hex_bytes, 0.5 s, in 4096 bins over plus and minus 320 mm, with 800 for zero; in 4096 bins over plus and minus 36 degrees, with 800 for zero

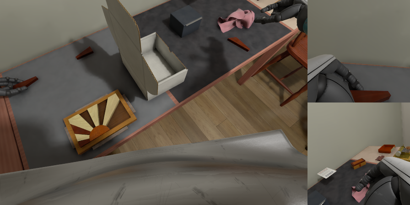R 348 316 450, -66 57 49, 59 0 81, 24, tips 15 19 124, 15 74 125, 6 44 74. L -545 524 316, 63 58 52, 64 1 -77, 14, tips 15 -26 124, 15 -65 125, 7 -44 68. Base. Head -9 66. Camera 537, 0 91 41, 100 0 0

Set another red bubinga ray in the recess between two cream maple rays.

800800800800800800BF48008008008008008008008008008F083378D660800927FFF800800800800800800800800800800800800800800
